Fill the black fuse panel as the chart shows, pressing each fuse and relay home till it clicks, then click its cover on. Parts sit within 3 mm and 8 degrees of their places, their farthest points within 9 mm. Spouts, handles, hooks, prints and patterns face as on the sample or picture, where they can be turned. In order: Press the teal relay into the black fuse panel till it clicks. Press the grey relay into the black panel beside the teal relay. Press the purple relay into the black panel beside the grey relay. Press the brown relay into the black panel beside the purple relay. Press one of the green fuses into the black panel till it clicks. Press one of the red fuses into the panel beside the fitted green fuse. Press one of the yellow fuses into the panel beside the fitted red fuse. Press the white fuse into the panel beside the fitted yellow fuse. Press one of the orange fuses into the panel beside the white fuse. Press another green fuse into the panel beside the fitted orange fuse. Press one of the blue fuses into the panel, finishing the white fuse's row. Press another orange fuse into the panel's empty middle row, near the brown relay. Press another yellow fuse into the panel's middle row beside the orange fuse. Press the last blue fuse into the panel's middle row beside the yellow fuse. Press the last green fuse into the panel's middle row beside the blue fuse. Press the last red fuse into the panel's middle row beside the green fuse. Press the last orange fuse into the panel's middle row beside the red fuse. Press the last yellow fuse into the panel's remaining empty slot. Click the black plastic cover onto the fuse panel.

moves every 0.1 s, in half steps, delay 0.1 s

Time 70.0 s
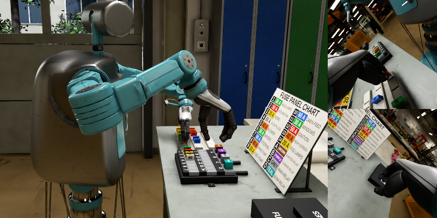C514 R535578491500600500600500506027t515526624i521568626m504568625e464545435 L523622630501599483495517598004t515463624i520444625m504443625e463569697

L504450425503500500500
L504476403503498500500
L504494390503498500500
L505500389504500501500e573520452
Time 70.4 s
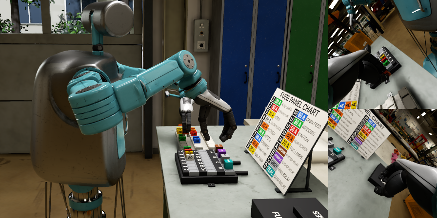C514 R535578491500600500600500506027t515526624i521568626m504568625e464545435 L523612616501599485494515599004t515463624i520444625m504443625e471570694

L504500388e575516443
L503500389503500500500
L503500389503500500500
L504500390503500500500
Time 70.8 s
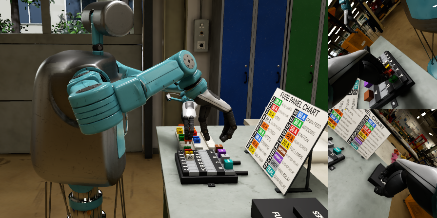C514 R535578491500600500600500506027t515526624i521568626m504568625e464544435 L524612593501599488494512599004t515463624i520444625m504443625e486574682

L504504393504500498500
L503512398504500498500
L502524420503500500500
L501536459
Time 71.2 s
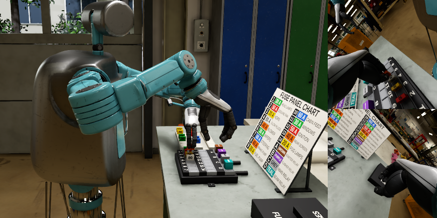C514 R535578491500600500600500506027t515526624i521568626m504568625e464544435 L525613570501600491494509599004t515463624i520444625m504443625e499577665

L499534489
L500518500
hold
hold
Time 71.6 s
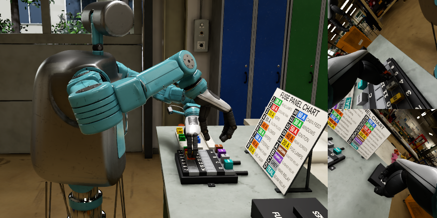C514 R535577491500600500600500506027t515526624i521568626m504568625e464544435 L525619565500600492494508599004t515463624i520444625m504443625e501580660

hold
hold
hold
L499506502t503478491i500514494m500508496
L499512502t503476490i500516493e499500504
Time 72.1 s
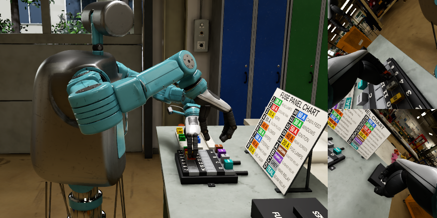C514 R535578491500600500600500506027t515526624i521568626m504568625e464544435 L525619565501600491494509599004t515462624i521444625m504444625e501580660

L499520502i499516493
L502524501
L500528503
L500530503
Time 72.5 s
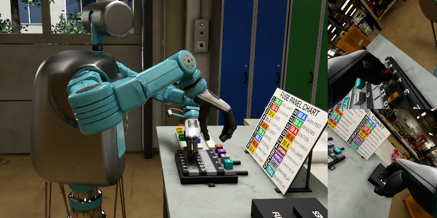C514 R535577491500600500600500506027t515526624i521568626m504568625e464545435 L525622565501600491494509599003t515462624i521444625m503444625e500581660

L500528503502498501500
hold
L500518503
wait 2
L500512500t501487496i499508497m501504499
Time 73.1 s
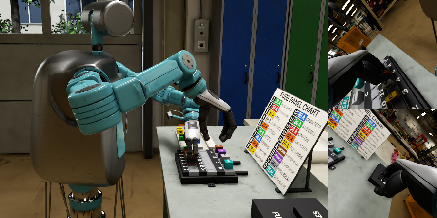C514 R535578491500600500600500506027t515526624i521568626m504568625e464545435 L525623565501600491494509599003t515462624i521444625m503444624e500582660

L500506500t499500500i500501500m500501500
L500504500t500501500i500499500m500499500
L500502500t500501500i500498500m500498500
L500500500t500501500i500498500m500498500
L501496498t500502500i500497500m500497500
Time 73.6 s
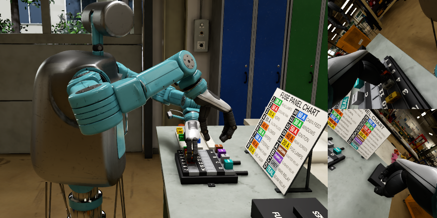C514 R535578491500600500600500506027t515526624i521568626m504568625e464545435 L525623565501600491494509599008t515465624i521442625m504442625e500582660

L501488498
L501480498i500499500
L500470500
L499464504i500499500
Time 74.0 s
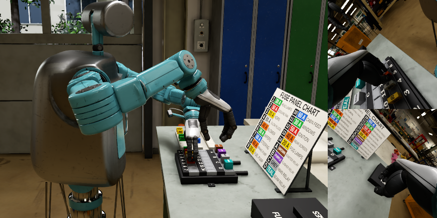C514 R535577491500600500600500506027t515526624i521568626m504568625e464545435 L525621565501600491493509599012t515467624i521440625m504439625e500581660

L498470533t500501500
L498480567m500499500
L496490594497500500500
L494498608
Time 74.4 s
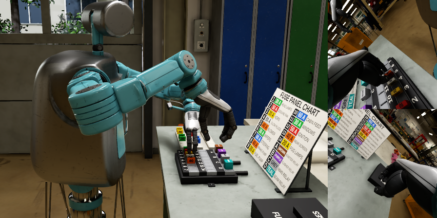C514 R535578491500600500600500506027t515526624i521568626m504568625e464545435 L525615572501600491493509599013t515467624i521439625m504439625e499578666

L495502614496500502500
L496502612496502502500e430476579
L496502612496502499500
L496502612496500499500
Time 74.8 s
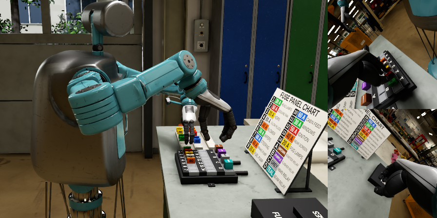C514 R535578491500600500600500506027t515526624i521568626m504568625e464545435 L524615595501599488494512599014t515467624i521439625m504438625e485575683

L495504614
L496504612497500500500
L496506612497500500500
L496510612497500500500
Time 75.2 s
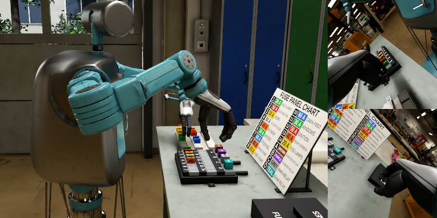C514 R535578491500600500600500506027t515526624i521568626m504568625e464545435 L523615618502599485494515599014t515467624i521439625m504438625e469570695

L496522607497500500500
L496534597
L497538574
L500532550
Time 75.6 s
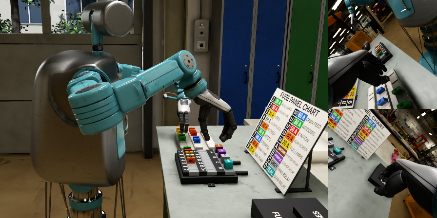C514 R535577491500600500600500506027t515526624i521568626m504568625e464545435 L521619640502598483494517598014t515467624i521439625m504438625e458566699

L500520524
hold
hold
hold
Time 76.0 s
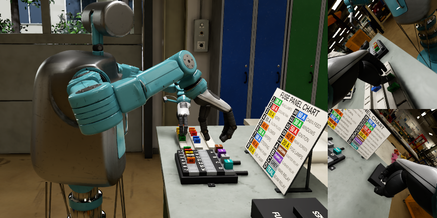C514 R535578491500600500600500506027t515526624i521568626m504568625e464545435 L521624647501599483494517598014t515467624i521439625m504438625e457566700

L500512500
L500526500t500497500i500502500m500502500
L498528499499502502500t500495500i500504500m500504500
L498520499i500504500m500504500
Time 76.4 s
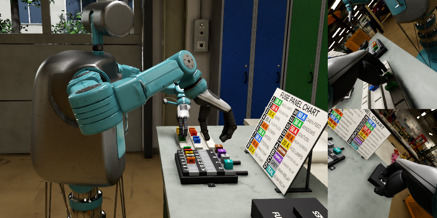C514 R535578491500600500600500506027t515526624i521568626m504568625e464545435 L521627647501599483494517598012t515466624i521440625m504439625e457567699

L500510500500500500500t500495500i500505500m500505500
Lt501499500i500501500m501500500
Lt501493498i499504498m501501499
Lt502487495i499508497m501503498
Lt502483494i499511496m500506498
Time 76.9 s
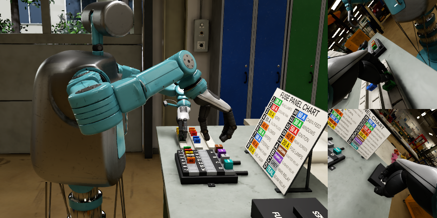C514 R535578491500600500600500506027t515526624i521568626m504568625e464545435 L521629647501598483494517598006t515463624i521443625m504442625e458568699

L500498500t502485494
L500492500t501485494m500506497
L500480500
L500456500e498476506
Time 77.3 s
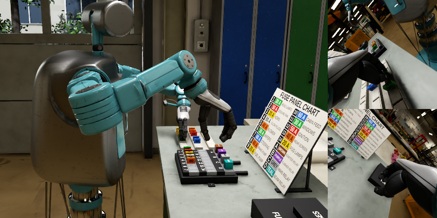C514 R535578491500600500600500506027t515526624i521568626m504568625e464545435 L521628647501599483494517598004t515462624i521443625m504443625e457568699

L500432494
L502426467
L502438436502500501500
L504464409
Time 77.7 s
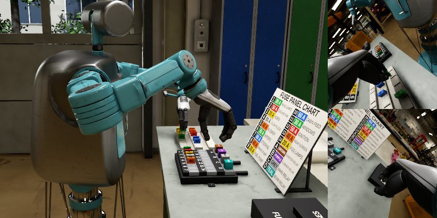C514 R535577491500600500600500506027t515526624i521568626m504568625e464544435 L521615643501599483494517598004t515462624i521443625m504443625e457563700

L506486395503500500500
L505498389503500500500
L504500388503500500500
L504500388e567522462
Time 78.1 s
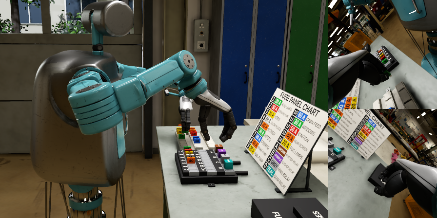C514 R535578491500600500600500506027t515526624i521568626m504568625e464544435 L523612621501599486494514599004t515462624i521443625m504443625e466567696

L505500389501500498500
L505500389503500500500
L504500388
L504500388503500500500
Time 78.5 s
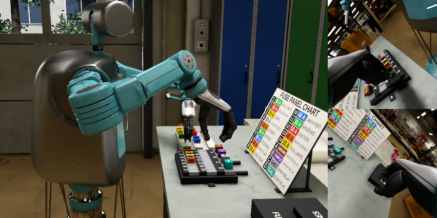C514 R535578491500600500600500506027t515526624i521568626m504568625e464545435 L524612598500599488494512599004t515462624i521443625m504443625e481572687

L504498388
L505498389503498500500
L504502390e560504414
L504508393503500500500
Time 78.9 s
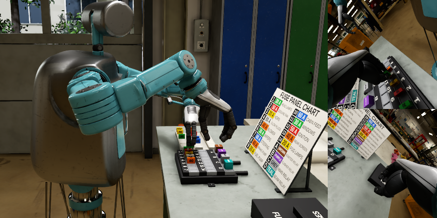C514 R535578491500600500600500506027t515526624i521568626m504568625e464545435 L525612574500600490494510599004t515462624i521443625m504443625e496576670

L504516403
L502530439
L500538476
L500528497
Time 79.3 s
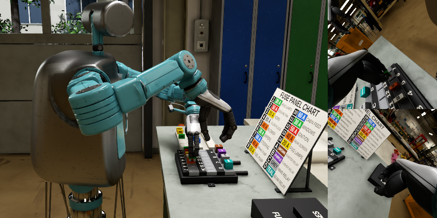C514 R535578491500600500600500506027t515526624i521568626m504568625e464545435 L525616558500600492494508599004t515462624i521443625m504443625e505578654

hold
hold
hold
hold
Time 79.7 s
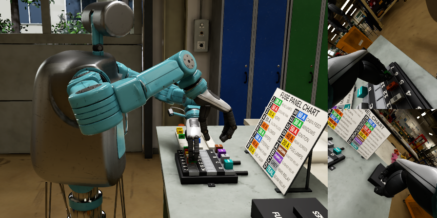C514 R535578491500600500600500506027t515526624i521568626m504568625e464545435 L525619557500600491494509599004t515462624i521443625m504443625e504580653

hold
L500506500t502482493i499513495m500506498
L498514499t502477490i499516493m500507497
L497520500m500508497
L497524500t503476490i500517493
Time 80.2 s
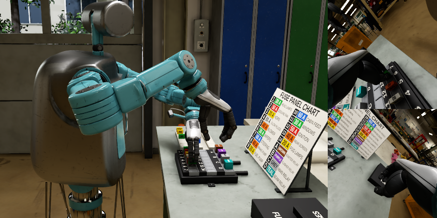C514 R535578491500600500600500506027t515526624i521568626m504568625e464545435 L525621557500600491494509599004t514462624i520444625m504443625e503581653

L499528502
L500530503
L499528504
L500524503
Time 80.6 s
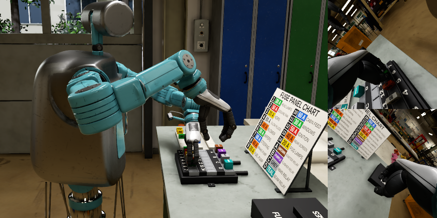C514 R535577491500600500600500506027t515526624i521568626m504568625e464545435 L525623558501600490494510599003t516462624i524444625m503443625e503582654

hold
hold
L499524502t504469484i496520490m501510495
L499528502t504467484i496521490m501511495
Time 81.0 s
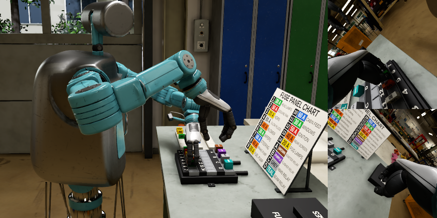C514 R535577491500600500600500506027t515526624i521568626m504568625e464545435 L525623558501600490494510599003t516461624i523444625m503443625e503582654

Lt504467483i497521489
hold
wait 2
L500514500t502483494i500512496m501506498
L500506497t500501500i500501500m500501500
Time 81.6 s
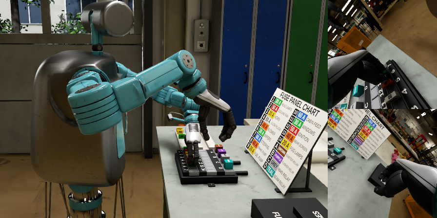C514 R535577491500600500600500506027t515526624i521568626m504568625e464545435 L525624558501600490494510599003t515461623i520444625m503443625e502583654

L500502497i500499500m500499500
L500502497t500501500i500499500m500498500
L500498497t500501500i500498500m500497500
L500496497t500501500i500497500
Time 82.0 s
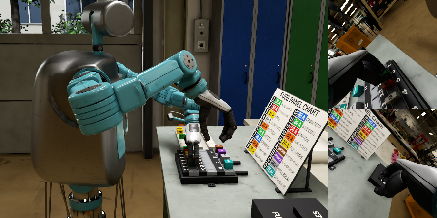C514 R535578491500600500600500506027t515526624i521568626m504568625e464545435 L525623558500600491494509599007t514464624i520442625m503442625e503582653

L500488497t501501499
L501480498i500500499
L501470498i500501500
L500466506
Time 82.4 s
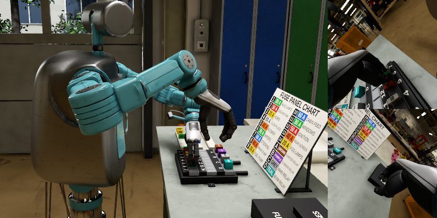C514 R535577491500600500600500506027t515526624i521568626m504568625e464545435 L525621557500600491494509599012t515466624i520440625m503440626e503581653

L504470532t500501500
L511478567t500501501i501499500m500499500
L514490594497500500500t500502501e468482578
L516498608i501498500m501499500
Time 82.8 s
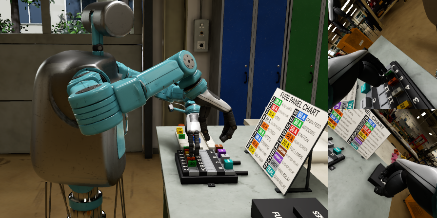C514 R535578491500600500600500506027t515526624i521568626m504568625e464545435 L526615564501600491494509599012t515466623i520440625m503439626e502578659

L517502612497500500500
L516502614497500500500
L519502613496500499500
L519502613496500499500
